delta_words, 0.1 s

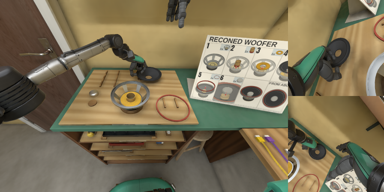R 105 51 409, 0 100 0, -11 0 99, 96, tips 15 -12 123, 21 106 124, 4 106 125, -13 107 122, -28 104 102. L -23 317 482, 3 100 3, -80 4 -60, 16, tips 17 -25 106, 17 -67 108, 6 -44 74, -10 -40 66, -22 -39 60. Camera 377, 2 72 70, 100 -2 0

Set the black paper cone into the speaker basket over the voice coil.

R right 0 L down 1 away 1 tipaway 1 close 2t500499500i500502499m500500500r500500500l501500499
